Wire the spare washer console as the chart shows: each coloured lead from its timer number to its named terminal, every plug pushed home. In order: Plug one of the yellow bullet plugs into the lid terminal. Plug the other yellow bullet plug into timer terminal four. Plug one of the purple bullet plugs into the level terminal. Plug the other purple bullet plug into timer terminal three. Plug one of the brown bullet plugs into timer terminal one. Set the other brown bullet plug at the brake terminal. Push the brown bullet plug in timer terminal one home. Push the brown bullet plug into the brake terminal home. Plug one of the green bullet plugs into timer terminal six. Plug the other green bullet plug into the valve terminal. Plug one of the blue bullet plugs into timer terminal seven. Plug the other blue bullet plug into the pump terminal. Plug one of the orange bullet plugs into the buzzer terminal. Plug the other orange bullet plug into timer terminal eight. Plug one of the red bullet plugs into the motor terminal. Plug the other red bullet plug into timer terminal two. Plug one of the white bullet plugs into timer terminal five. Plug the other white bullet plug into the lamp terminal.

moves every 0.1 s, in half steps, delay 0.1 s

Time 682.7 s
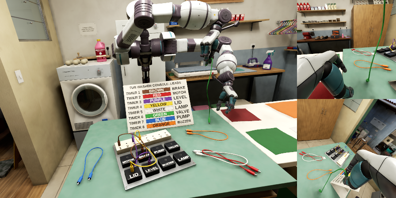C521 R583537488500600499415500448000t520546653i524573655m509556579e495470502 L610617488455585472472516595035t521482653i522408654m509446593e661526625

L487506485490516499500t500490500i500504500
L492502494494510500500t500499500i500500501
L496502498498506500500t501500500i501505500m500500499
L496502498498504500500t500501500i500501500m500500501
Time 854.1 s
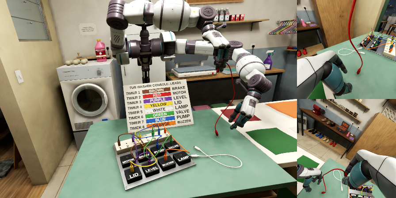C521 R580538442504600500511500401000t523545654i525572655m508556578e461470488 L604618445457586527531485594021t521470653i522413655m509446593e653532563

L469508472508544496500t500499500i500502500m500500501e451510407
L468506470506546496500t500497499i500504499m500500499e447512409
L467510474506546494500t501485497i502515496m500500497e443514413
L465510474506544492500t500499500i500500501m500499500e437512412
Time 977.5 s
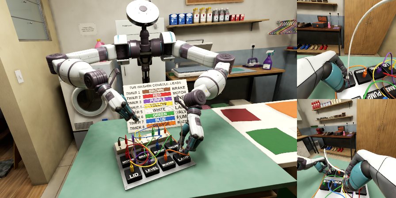C521 R479583415556581516527500404000t521543653i524569655m509556579e354529508 L528622401448585487464493593002t521458653i525427654m509445583e620549519

R541548586500450498500e508536498 L504492500t500508501i498491501m500500507
R532582568502462500500t504519493e514546495 L506480502t500503500i499497500
R524600543502474498500e518554493 L510466503m500500502
R513602523502486498500 L518444505t500499500i500501500
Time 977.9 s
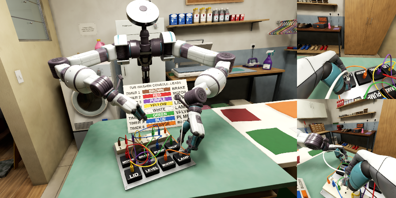C521 R486596432549581532555499417000t521543653i524570655m509556579e356536508 L529618401448585486464493593015t521467653i523417655m509446592e620548520

R504586508 L526418507e529454516
R500558502 L531396516500502500500e535440522
R500540504 L533388528500506498500e540440530
R500524502 L529394548498512498500e548444541
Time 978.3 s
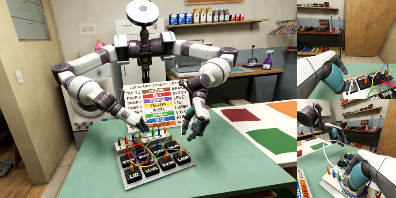C521 R487612434548581534558499419000t521543652i524569655m509556579e359545507 L535600404449585486465494593014t521466654i523418655m509446593e626539523

R500516500 L525408565496520496500e553450551
R500506498 L514440583496526494500e553466559
L503468590496528494500e547480561
R500500500 L498490574496524498500e533490548
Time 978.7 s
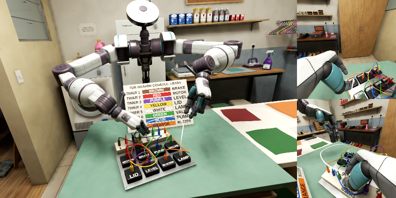C521 R487615434548581534558499419000t521543652i524569655m509556579e359547507 L539583419450586491479498598014t521466654i523418655m509446593e637529534

L498500546498518498500
L497506522
hold
hold
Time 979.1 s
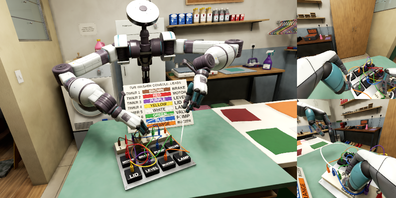C521 R488615434548581534558499419000t521543652i524569655m509556579e359547507 L539582428451587494489501599014t521466654i523418655m509446593e642527541

hold
hold
hold
R500500502 L500500500
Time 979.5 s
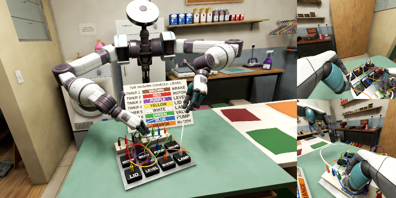C521 R487615434548581534558499419000t521543652i524569655m509556579e359547507 L539582428451587494489500599014t521466654i523418655m509446593e642527541

hold
hold
hold
R498506498502500496500
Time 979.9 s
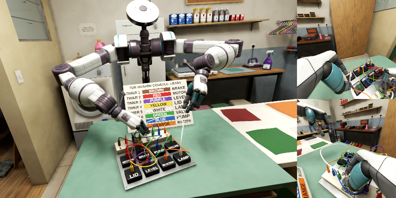C521 R487615434548581534558499419000t521543652i524569655m509556579e359547507 L539582428451587495489500599014t521466654i523418655m509446593e642527541

R498512496504500492500
R498516498
R500514500
R500512500
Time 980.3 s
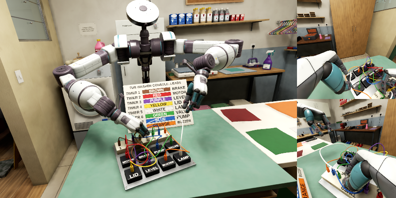C521 R487617434551578536558499419000t521543652i524569655m509556579e360550508 L539582428451587495489500599014t521466654i523418655m509446593e642527541

R502514500t502519494i503480492
hold
R500506502
hold
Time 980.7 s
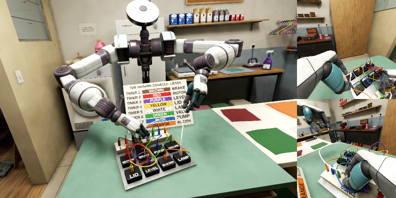C521 R487619434551578535558499419000t521543652i524569655m509556579e360551508 L539582428451587494489500599014t521466654i523418655m509446593e642527541

hold
hold
R500508500
R500512500
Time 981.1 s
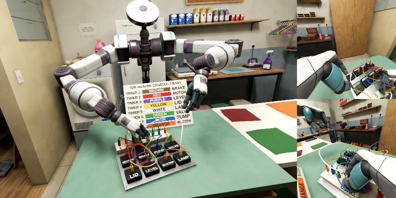C521 R487619434551578535558499419000t521543653i524569655m509556579e360551508 L539582428451587495489500599014t521466654i523418655m509446593e642527541

R500514502
R502516502
R502518502
R500520502502500500500
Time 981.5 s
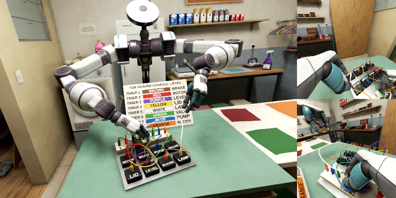C521 R487619434551578535558499419000t522543653i524569655m509556579e360552508 L539582428451587494489500599014t521466654i523418655m509446593e642527541

R500522502
R500524502
R500518502
hold
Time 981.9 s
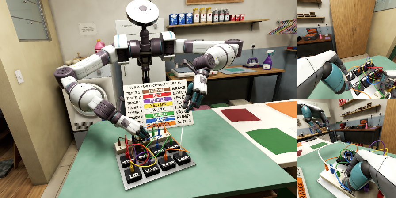C521 R487621434552578536558499419000t522542653i524569654m509556579e361553508 L539582428451587494489500599014t521466654i523418655m509446593e642527541

hold
hold
R500508502500500500500t501516495i503485494m500500501 L510496505t500503500i499497500
R500502502t500501499i500501499m500501504 L521490513t500507500i499494500
R500500502t499483501i497520501m500499507 L541480528t500510500i499491500
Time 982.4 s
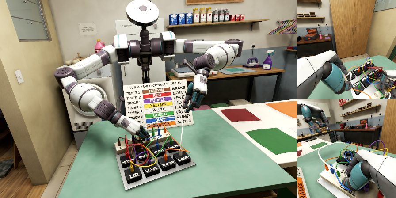C521 R487621434552578535558499418000t522542653i525569654m509556580e360553509 L540582429451587495489500599016t521467654i523416655m509446593e644527543

Rt499477501i497526500m500498511 L560472543t500511500i499489500
R500494500t499477500i497524500 L573468554t500508500
R500490500t500484499i499511499m500500507 L577466558e543478588
R494480498t500490499m500501504 L573468556e536478582
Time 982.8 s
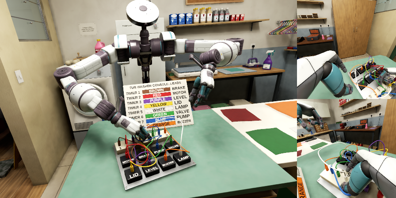C521 R487620433552578535558499418030t521523653i522593655m509554590e360553509 L551577437451587494489500599032t521478654i522406655m509446593e650525554

R488470493 L565472550e530484578
R481450487m499500500 L548480535
R475426483t499499500m500500499e482462505 L529486522
R465410486500502500500t499506500i500496500e473452509 L511498511
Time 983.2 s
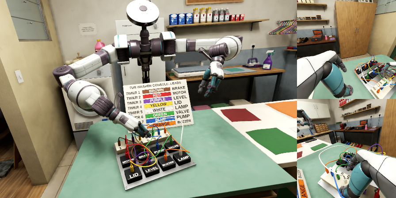C521 R485613432552578535558498418041t522514653i521596654m508555594e358550509 L565570448451587494488501599034t521480654i521404655m509446593e657522571

R458396490500504500500t500515499i501489499m500500496e467448516
R450392501500506502500t501521498i502483498e456444530
R443396517500510504500t500499501i500504501m500500501e450444541
R436410539500514504500i499510501e439444561
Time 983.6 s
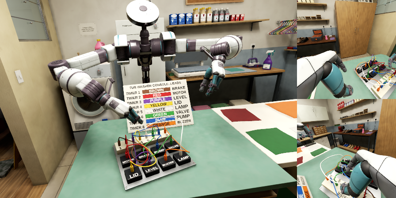C521 R476592430553578533555498416022t522528652i523586653m508554590e351538513 L566569449451587494489500599034t521480654i521404655m509446593e657521573

R431420554498518506500
R432436564498520506500
R440454567500520506500
R457472550500516506500
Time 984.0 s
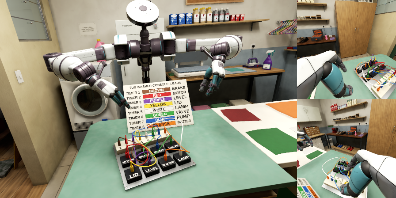C521 R460573443554581523541499409035t521520653i522596654m509555593e334526534 L566570449451587494489500599034t521480654i521404655m509446593e657521573

R474484531500508504500
R489496511
R498500502502500500500
hold
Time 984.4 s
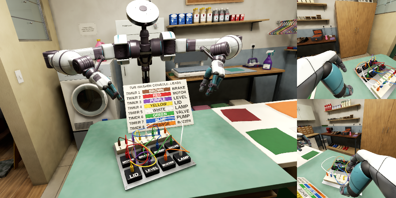C521 R455570448553583519536499407035t521520653i522596654m509555593e331524539 L566570449451587494489500599034t521480654i521404655m509446593e657521573

hold
hold
hold
hold
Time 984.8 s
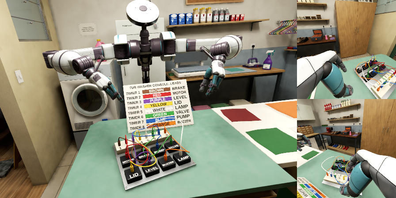C521 R455570448553582520536499407035t521520653i522596654m509555593e331524539 L566570449451587494489500599034t521480654i521404655m509446593e657521572

hold
hold
hold
hold
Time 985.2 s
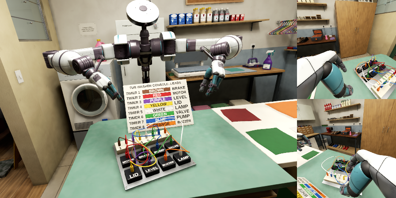C521 R456570448553582520536500407035t521520653i522596654m509555593e331524539 L566570449451587494489500599034t521480654i521404655m509446593e657521572

hold
hold
hold
hold
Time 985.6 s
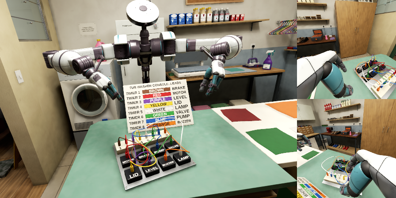C521 R455570448553582520536499407035t521520653i522596654m509555593e331524539 L566570449451587494489500599034t521480654i521404655m509446593e657521572

done
